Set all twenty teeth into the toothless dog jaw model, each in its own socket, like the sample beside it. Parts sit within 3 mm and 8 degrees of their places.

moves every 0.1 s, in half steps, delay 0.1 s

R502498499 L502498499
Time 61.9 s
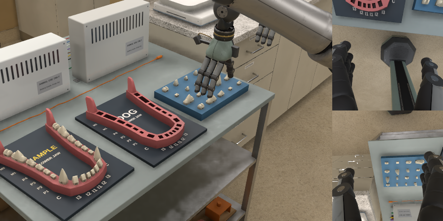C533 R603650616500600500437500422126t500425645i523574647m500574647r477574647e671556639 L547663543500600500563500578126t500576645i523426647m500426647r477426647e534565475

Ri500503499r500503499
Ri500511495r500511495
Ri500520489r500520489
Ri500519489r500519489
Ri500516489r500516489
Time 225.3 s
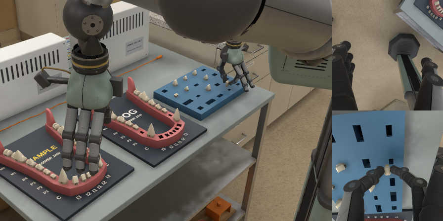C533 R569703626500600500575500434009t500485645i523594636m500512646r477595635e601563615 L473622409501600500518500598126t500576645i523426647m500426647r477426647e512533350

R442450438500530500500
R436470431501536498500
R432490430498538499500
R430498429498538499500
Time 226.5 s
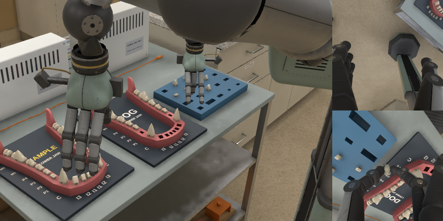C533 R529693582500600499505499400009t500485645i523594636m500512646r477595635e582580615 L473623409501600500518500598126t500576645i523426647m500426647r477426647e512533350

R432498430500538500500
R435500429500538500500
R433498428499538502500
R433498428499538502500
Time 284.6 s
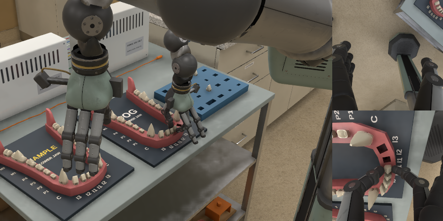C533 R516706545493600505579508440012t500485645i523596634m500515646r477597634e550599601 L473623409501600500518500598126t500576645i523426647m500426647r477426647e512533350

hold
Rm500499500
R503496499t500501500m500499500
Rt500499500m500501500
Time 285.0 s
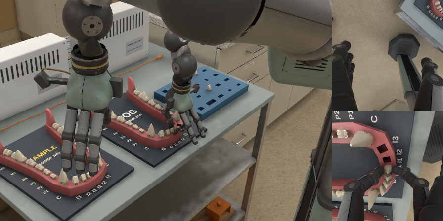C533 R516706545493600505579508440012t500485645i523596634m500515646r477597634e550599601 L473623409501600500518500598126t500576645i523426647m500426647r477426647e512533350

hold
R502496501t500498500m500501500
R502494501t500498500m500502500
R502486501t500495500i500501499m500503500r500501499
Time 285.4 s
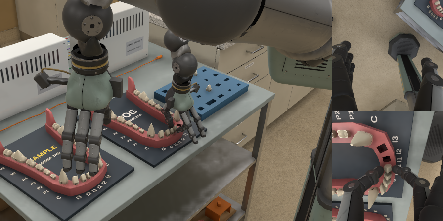C533 R516706545493600505579508440015t500483645i523596634m500516647r477597634e550599601 L473623409501600500518500598126t500576645i523426647m500426647r477426647e512533350

R502474505i500504497r500503497
R507456522i500505496m500502500r500504496e508468518
R510446542i500505496r500504497
R517454568499502497500r500506495
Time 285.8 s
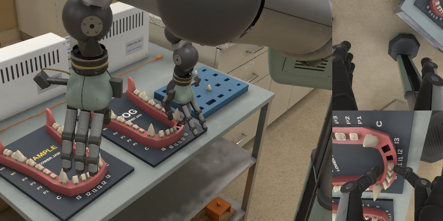C533 R517699548493600505580509440022t500479645i523600631m500519647r477597634e551595603 L473623409501600500518500598126t500576645i523426647m500426647r477426647e512533350

R523470592r500504497
R527484606498502499500i500501499r500503497
R527494610498502499500
R525498610499502497500
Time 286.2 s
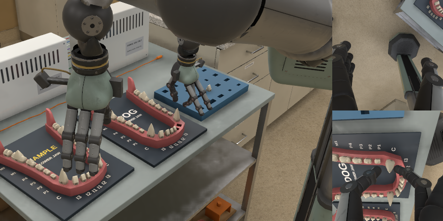C533 R521693568494600504579507439023t500479645i523602630m500519647r477601630e567584612 L473623409501600500518500598126t500576645i523426647m500426647r477426647e512533350

R525500610499502497500
R526500608
R526498608498502499500
R526498608499502497500
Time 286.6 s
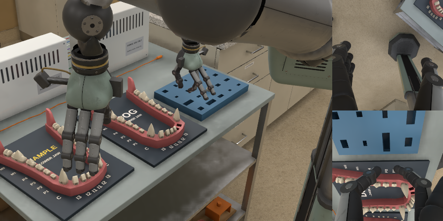C533 R526693592496600503578505438023t500479645i523602629m500519647r477602629e581576615 L473623409501600500518500598126t500576645i523426647m500426647r477426647e512533350

R526498608499502497500
R526498608498502499500
R526498608498502499500
R526498608499502497500
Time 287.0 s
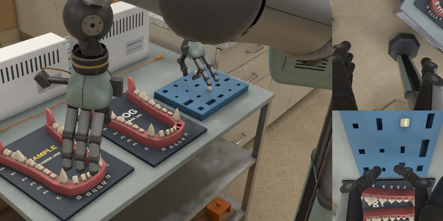C533 R532693616498600501577503437023t500479645i523602629m500519647r477602629e589572616 L473623409501600500518500598126t500576645i523426647m500426647r477426647e512533350

R526500608
R525508605501502498500
R523516603
R521528587500502500500e460524500
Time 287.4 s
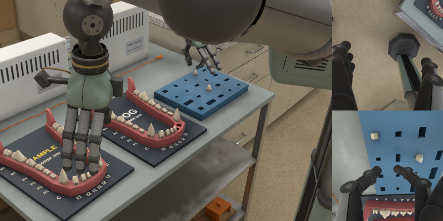C533 R536695640499600500576501436023t500479645i523602629m500519647r477602629e589572616 L473622409501600500518500598126t500576645i523426647m500426647r477426647e512533350

R518536566500502500500
R507528539
R507520515501500498500
R504508501
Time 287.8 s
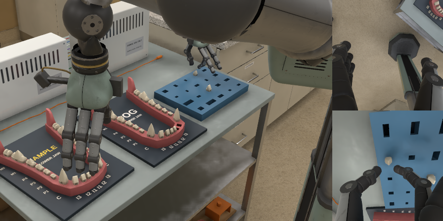C533 R539702653499600500576500435023t500479645i523602629m500519647r477602629e581578615 L473623409501600500518500598126t500576645i523426647m500426647r477426647e512533350

hold
hold
hold
hold
R501498498
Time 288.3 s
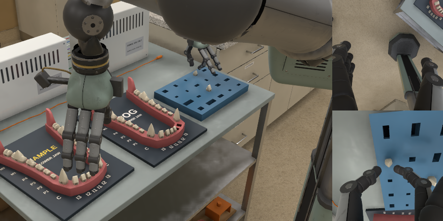C533 R539703653500600500576500435023t500479645i523602629m500519647r477602629e580579615 L473622409501600500518500598126t500576645i523426647m500426647r477426647e512533350

R501504498
R504516495
R506526496
R503530497
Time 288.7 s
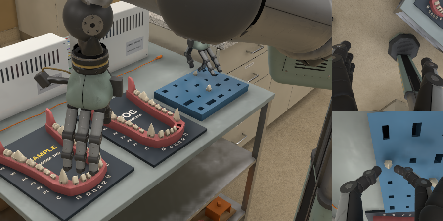C533 R540705653500600500576500435023t500479645i523602629m500519647r477602629e579580615 L473623409501600500518500598126t500576645i523426647m500426647r477426647e512533350

R501524498t500504500m500496500
R501516498t500505500m500495500
R503508499t500505500m500495500
Rt500505500m500499500
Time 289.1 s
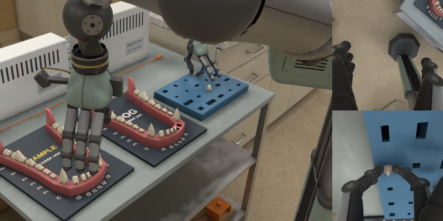C533 R540710653500600500576500435017t500482645i523602629m500516647r477602629e576584614 L473623409501600500518500598126t500576645i523426647m500426647r477426647e512533350

R501500496t500505500
Rt500501500m500499500
Rt500501499i500498502m500494498r500498502
Ri500496504r500495504
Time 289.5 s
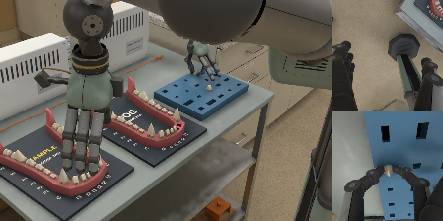C533 R540710653500600500576500435014t500485645i523602629m500517647r477602629e576584614 L473623409501600500518500598126t500576645i523426647m500426647r477426647e512533350

Rt500502499i500495504r500494505
Rr500495504
hold
Ri500497502r500498502
hold
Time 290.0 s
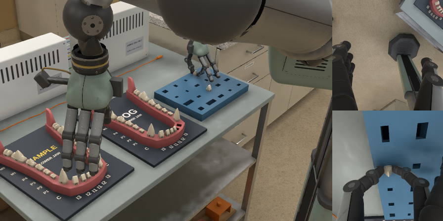C533 R540711653500600500576500435014t500484645i523597634m500515647r477597634e576584614 L473623409501600500518500598126t500576645i523426647m500426647r477426647e512533350

R501498498
R503496499r500501499
R503490499
R501484498
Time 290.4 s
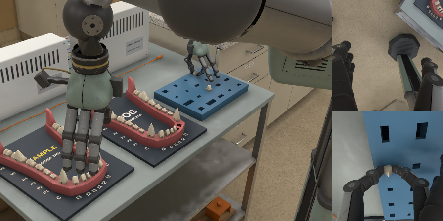C533 R540710653500600500576500435013t500484645i523595635m500515647r477595635e576584614 L473623409501600500518500598126t500576645i523426647m500426647r477426647e512533350

R501478496r500499501
R503476497
R500468489
R496452477r500502499
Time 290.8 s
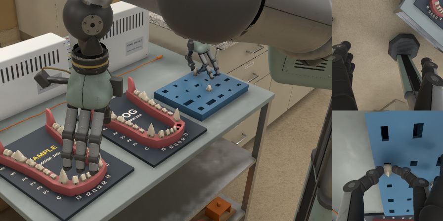C533 R540707653500600500576500435013t500484645i523595635m500515647r477596635e578581614 L473622409501600500518500598126t500576645i523426647m500426647r477426647e512533350

R493438457500498500500
R488432434500496500500
R485440415500496500500
R483454408500494500500
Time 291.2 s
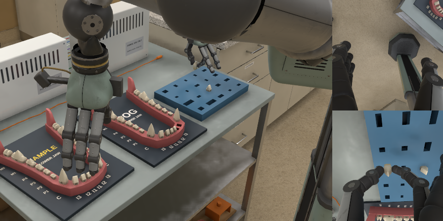C533 R539697646500600500577500436013t500484645i523595635m500515647r477596635e587573616 L473622409501600500518500598126t500576645i523426647m500426647r477426647e512533350

R479470402499494502500
R480488401499494502500
R480498401500494500500
R481500401500494500500
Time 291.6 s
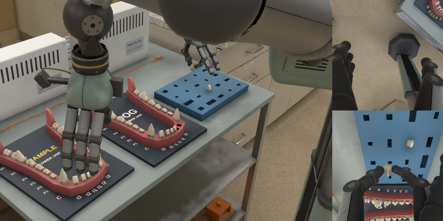C533 R534688624499600501580501440013t500484645i523595635m500515647r477596635e592569616 L473623409501600500518500598126t500576645i523426647m500426647r477426647e512533350

R480498401
R481498401499496502500
R481498401499494502500
R481498401500494500500
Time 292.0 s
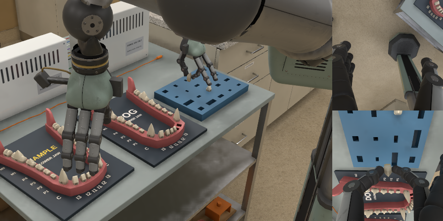C533 R529688602498600501582502442013t500484645i523595635m500515647r477596635e588571616 L473623409501600500518500598126t500576645i523426647m500426647r477426647e512533350

R480498401500494500500e446522497
R479500402500494500500
R479498402502494501500
R481500401499494502500
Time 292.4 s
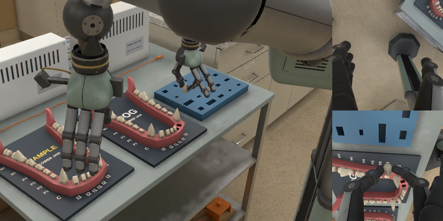C533 R525688581498600501584502446013t500484645i523595635m500515647r477596635e578576615 L473623409501600500518500598126t500576645i523426647m500426647r477426647e512533350

R483502404499494502500
R483508404500494500500
R484520413502494501500
R485532430
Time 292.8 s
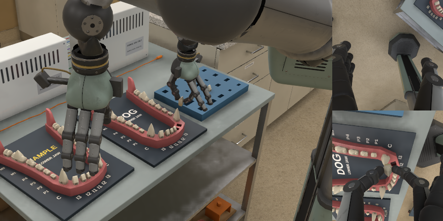C533 R521689562497600501586503450013t500484645i523595635m500515647r477596635e563584611 L473623409501600500518500598126t500576645i523426647m500426647r477426647e512533350

R492540454500498500500
R498544476
R502536490
R503524497
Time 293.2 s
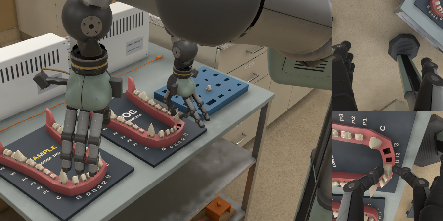C533 R518698549497600502588503452013t500484645i523595635m500515647r477596635e554593605 L473623409501600500518500598126t500576645i523426647m500426647r477426647e512533350

R502512501e495500496
hold
R500500500
hold
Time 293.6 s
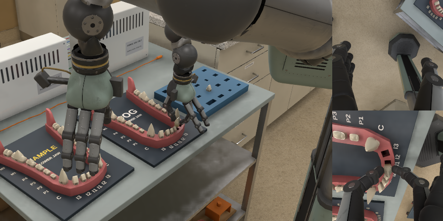C533 R519701548497600502588503452013t500484645i523595635m500515647r477596635e553594604 L473622409501600500518500598126t500576645i523426647m500426647r477426647e512533350

hold
R502500501501500498500
R500504504499502491500
R499508504498502489500
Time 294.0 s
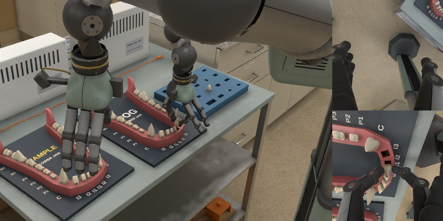C533 R519702548499600502588502452013t500484645i523595635m500515647r477596635e553594604 L473623409501600500518500598126t500576645i523426647m500426647r477426647e512533350

R499508502
R502506501
R503506499
R503508499
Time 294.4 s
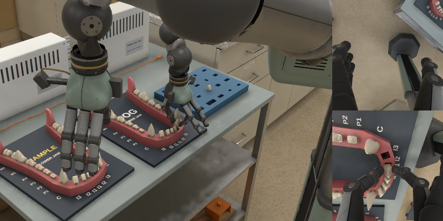C533 R518703549503600501587498451013t500484645i523595635m500515647r477596635e551595603 L473623409501600500518500598126t500576645i523426647m500426647r477426647e512533350

R502508501
R502510501
R502510501
R503508499
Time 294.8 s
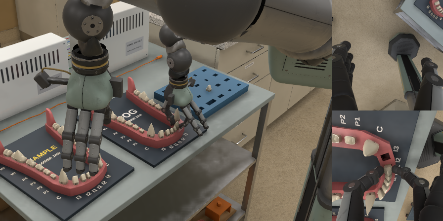C533 R518706549503600501587498451013t500484645i523595635m500515647r477596635e551596602 L473623409501600500518500598126t500576645i523426647m500426647r477426647e512533350

hold
hold
hold
Rt500502500m500498500r500501499
R502496501t500501500m500499500r500501500
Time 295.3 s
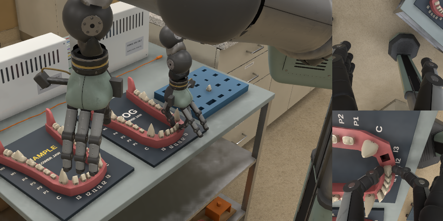C533 R518707549503600501587498451013t500484645i523595635m500515647r477596635e550596602 L473623409501600500518500598126t500576645i523426647m500426647r477426647e512533350

Rt500499500m500501500
Rr500501500
R500496500t500498500m500501500r500500501
R500494500m500501500r500500501
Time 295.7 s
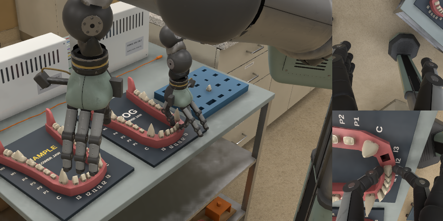C533 R518706549503600501587498451016t500483645i523595635m500516647r477596634e551596602 L473623409501600500518500598126t500576645i523426647m500426647r477426647e512533350

R503486499t500495500i500501500m500504500
R504478500i500503498r500503498
R505462504i500505496r500504496
R507448511500502500500i500505496r500505496
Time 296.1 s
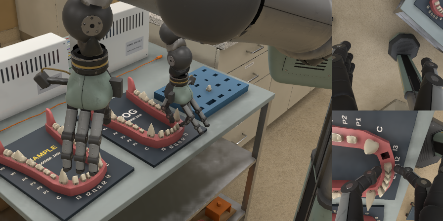C533 R518703549503600501587498451023t500479645i523597634m500520647r477597634e551595603 L473623409501600500518500598126t500576645i523426647m500426647r477426647e512533350

R515448529500504500500i500505496r500505496
R524456550500504500500
R534472570500504500500
R541488584500506500500
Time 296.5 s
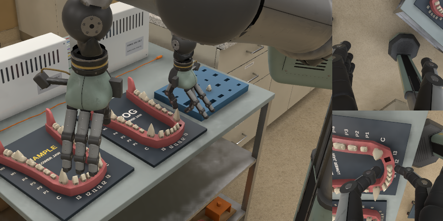C533 R521693555503600501586498449025t500478645i523602630m500520647r477602630e557588608 L473623409501600500518500598126t500576645i523426647m500426647r477426647e512533350

R545496591499508502500r500501499
R544498593499508502500
R544500593499508502500
R545500591499506502500
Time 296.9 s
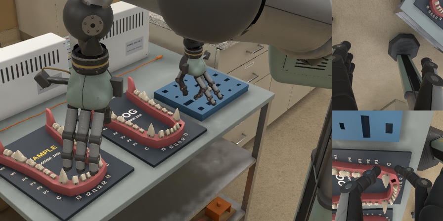C533 R531692577502600500583499444025t500478645i523602630m500520647r477601630e576579614 L473622409501600500518500598126t500576645i523426647m500426647r477426647e512533350

R545498591499506502500r500502498
R545498590500508500500
R544500593502508501500
R545506591501508503500
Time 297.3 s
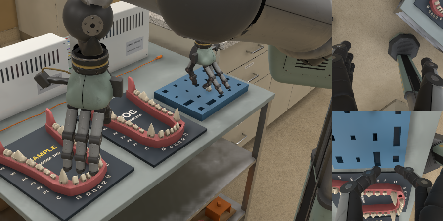C533 R540692597501600500580499440025t500478645i523602630m500520647r477601631e590571616 L473623409501600500518500598126t500576645i523426647m500426647r477426647e512533350

R544516589499506502500
R541526584499506502500
R534536570502506501500
R524538550502504501500
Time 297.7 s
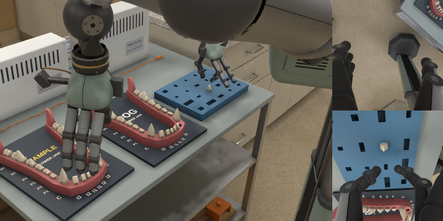C533 R549697617500600500577500436025t500478645i523602630m500520647r477601631e597567616 L473622409501600500518500598126t500576645i523426647m500426647r477426647e512533350

R514530525
R507518509
R502506501
hold
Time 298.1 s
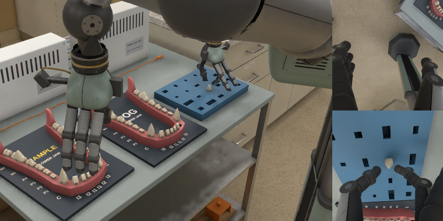C533 R551703622500600500576500435025t500478645i523602630m500520647r477601631e595569616 L473623409501600500518500598126t500576645i523426647m500426647r477426647e512533350

hold
hold
hold
R500498496
hold
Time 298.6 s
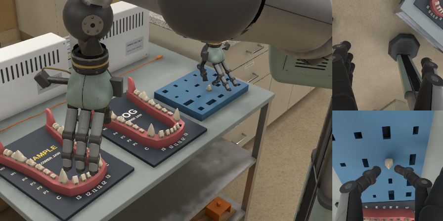C533 R551703622500600500576500435025t500478645i523602630m500520647r477601631e595569616 L473622409501600500518500598126t500576645i523426647m500426647r477426647e512533350

hold
hold
R503510497
R504524495
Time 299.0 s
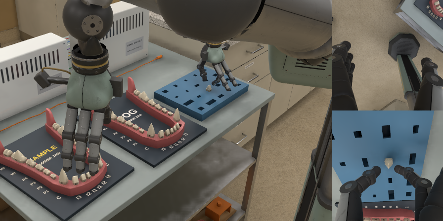C533 R551703622500600500576500435025t500478645i523602630m500520647r477601631e595570616 L473623409501600500518500598126t500576645i523426647m500426647r477426647e512533350

R504530495
R503528497t500502500m500497500r500502498
R503520499t500506500m500494500
R501512498
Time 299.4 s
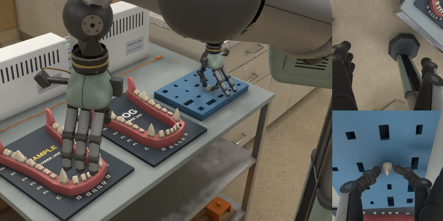C533 R551709621500600500576500435023t500479645i523602630m500519647r477601631e592573616 L473623409501600500518500598126t500576645i523426647m500426647r477426647e512533350

R501504498t500506500m500494500
R501500498t500501500m500498500
Rt500503499i500499501m500495498r500501499
Ri500497502r500499501
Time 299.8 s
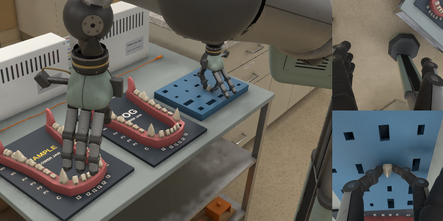C533 R551710621500600500576500435016t500483646i523602630m500516647r477600631e591574616 L473623409501600500518500598126t500576645i523426647m500426647r477426647e512533350

Ri500496503r500498501
Ri500497503r500498501
Ri500495504r500499501
Ri500495504r500496503
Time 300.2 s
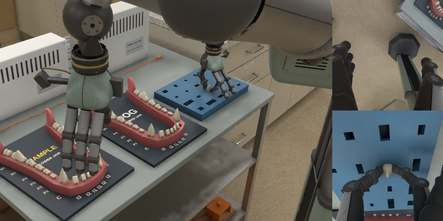C533 R551710621500600500576500435015t500483645i523598633m500516647r477597633e591574616 L473623409501600500518500598126t500576645i523426647m500426647r477426647e512533350

R503500499
Rr500498502
Rr500498501
R503498499
R503494497r500499500
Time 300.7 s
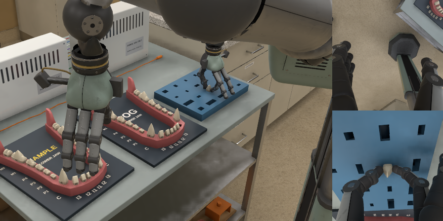C533 R551710621500600500576500435015t500483645i523594636m500516647r477593637e591574616 L473623409501600500518500598126t500576645i523426647m500426647r477426647e512533350

R501486496
R501480498
R501478498
R501474496
